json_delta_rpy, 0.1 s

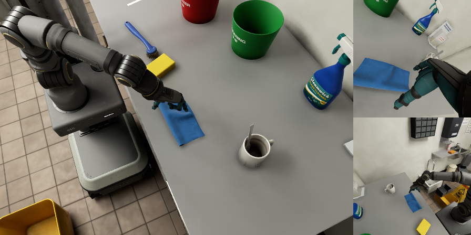R 380 311 124, -4 -8 -100, 45 89 -9, 61, tips 13 -11 103, 12 89 104, 5 37 62. Camera 784 173 842, -45 17 -88, 40 92 -2

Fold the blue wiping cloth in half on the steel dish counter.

{"done": true}
